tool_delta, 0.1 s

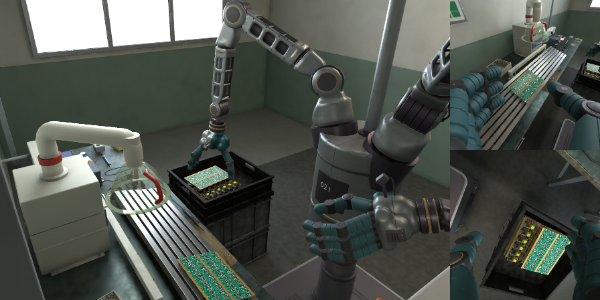R -63 911 1619, -12 99 1, -90 -11 42, 198, tips 0 -114 232, 37 112 235, 0 112 235, -37 112 235. L 261 585 749, -88 34 33, 35 0 94, 99, tips 0 65 232, 37 -62 234, 0 -63 234, -37 -62 234. Camera 1749, 0 44 90, 100 -1 0

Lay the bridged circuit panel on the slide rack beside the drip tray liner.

R555464485502502487501t500500500i500500500m500500500r500500500 L500500500500500500501t500500500i500500500m500500500r500500500
